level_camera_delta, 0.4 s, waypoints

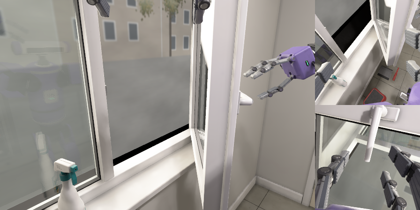R 331 129 632, -87 50 -1, -50 -87 4, 70. L -10 -56 327, 14 55 83, 99 -5 -14, 128. Camera 1527, -1 29 96, 100 2 0

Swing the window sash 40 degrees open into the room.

R505497501500501500500 L500500500
